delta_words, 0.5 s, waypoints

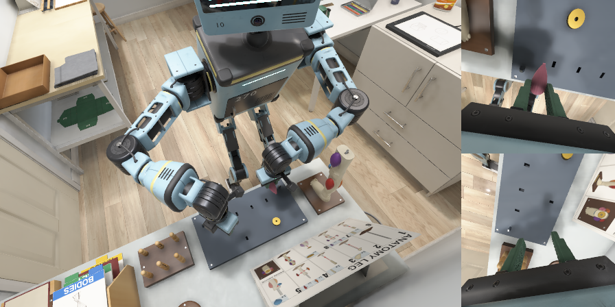R -107 749 241, 0 100 0, 81 0 -58, 49. L 66 831 427, -4 99 10, -92 0 -40, 27. Base. Camera 907, -9 82 57, 99 11 0

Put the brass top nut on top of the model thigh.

R near 1 L right 0 tipaway 0 close 27 B504527499
